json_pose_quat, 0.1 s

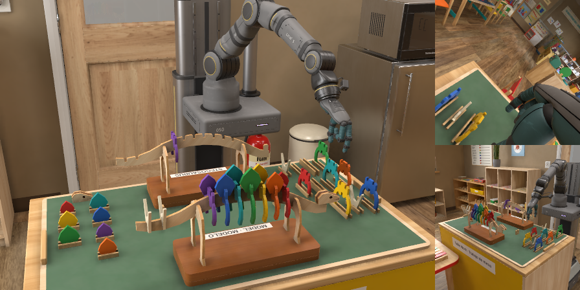R 628 122 188, -1 0 -100, 100 -1 -1, 37, tips 13 5 105, 13 73 105, 5 37 62. Base. Camera 1583 -530 653, -87 30 -39, 32 95 0
{"arm": {"position": [0.628, 0.122, 0.188], "rotation": [0.003, -0.712, -0.702, 0.004], "gripper": 0.037, "thumb": [0.013, 0.005, 0.105], "index": [0.013, 0.073, 0.105], "middle": [0.005, 0.037, 0.062]}, "base": [0.000, 0.000, 0.000]}

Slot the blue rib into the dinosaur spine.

{"arm": {"position": [0.655, 0.179, 0.148], "rotation": [0.002, -0.712, -0.702, 0.001]}}
